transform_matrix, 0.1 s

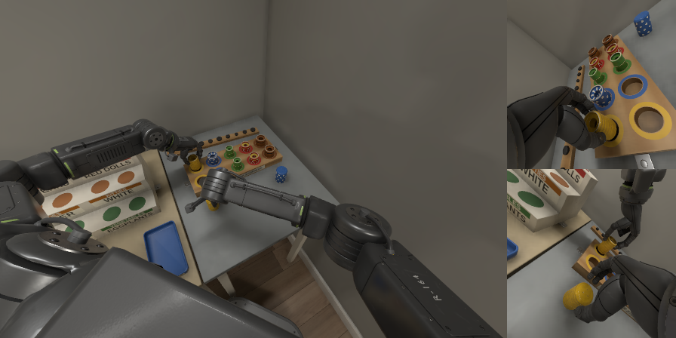R 381 284 66, -1 0 -100, 64 77 0, 48, tips 12 9 105, 20 70 106, 5 69 105, -8 34 55, -18 33 50. L 491 418 81, 0 3 -100, -95 32 1, 31, tips 13 -16 104, 20 -60 105, 5 -60 106, -8 -36 47, -19 -35 43. Base. Head 22 51. Camera 124 32 618, 59 24 -78, 37 -93 0
right matrix: -0.771 0.637 -0.008 0.381 0.637 0.771 0.000 0.284 0.006 -0.005 -1.000 0.066; gripper: 0.048; thumb: 0.012 0.009 0.105; index: 0.020 0.070 0.106; middle: 0.005 0.069 0.105; ring: -0.008 0.034 0.055; little: -0.018 0.033 0.050
left matrix: -0.319 -0.948 0.002 0.491 -0.947 0.319 0.027 0.418 -0.026 0.006 -1.000 0.081; gripper: 0.031; thumb: 0.013 -0.016 0.104; index: 0.020 -0.060 0.105; middle: 0.005 -0.060 0.106; ring: -0.008 -0.036 0.047; little: -0.019 -0.035 0.043
base: 0.000 0.000 0.000
head: 0.383 0.884

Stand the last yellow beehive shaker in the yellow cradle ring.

right matrix: -0.771 0.636 -0.006 0.381 0.637 0.771 0.001 0.284 0.005 -0.003 -1.000 0.048; gripper: 0.040; thumb: 0.012 0.013 0.105; index: 0.020 0.066 0.106; middle: 0.005 0.064 0.105; ring: -0.008 0.033 0.055
left matrix: -0.319 -0.948 0.009 0.491 -0.947 0.319 0.036 0.417 -0.037 0.002 -0.999 0.067; gripper: 0.016; thumb: 0.014 -0.033 0.101; index: 0.019 -0.053 0.104; middle: 0.005 -0.052 0.103; little: -0.018 -0.035 0.043
head: 0.381 0.884
